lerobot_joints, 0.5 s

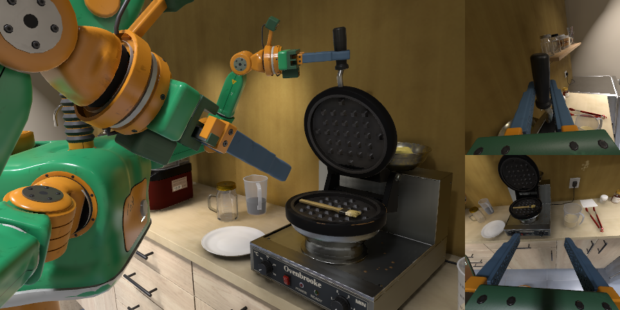R joints 70 84 -7 108 -52 89 7, 321 -205 418, 56 66 -50, 68 -71 -18, 80. L joints 89 45 -27 86 -120 62 3, 549 226 537, 96 -28 2, -28 -95 -12, 23. Torso joints 854. Camera 316 -559 495, -2 98 -21, 100 1 -5
{"right_j1.pos": 69.8, "right_j2.pos": 84.1, "right_j3.pos": -7.0, "right_j4.pos": 108.5, "right_j5.pos": -52.3, "right_j6.pos": 88.9, "right_j7.pos": 6.5, "right_grip.pos": 100, "left_j1.pos": 88.9, "left_j2.pos": 45.3, "left_j3.pos": -27.2, "left_j4.pos": 85.8, "left_j5.pos": -119.8, "left_j6.pos": 62.0, "left_j7.pos": 2.8, "left_grip.pos": 29, "t1.pos": 854.2}

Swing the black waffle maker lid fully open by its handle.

{"right_j1.pos": 69.9, "right_j2.pos": 83.8, "right_j3.pos": -7.2, "right_j4.pos": 108.5, "right_j5.pos": -52.5, "right_j6.pos": 89.0, "right_j7.pos": 6.6, "right_grip.pos": 100, "left_j1.pos": 91.6, "left_j2.pos": 34.2, "left_j3.pos": -28.2, "left_j4.pos": 62.7, "left_j5.pos": -141.6, "left_j6.pos": 43.7, "left_j7.pos": 13.8, "left_grip.pos": 0, "t1.pos": 854.4}
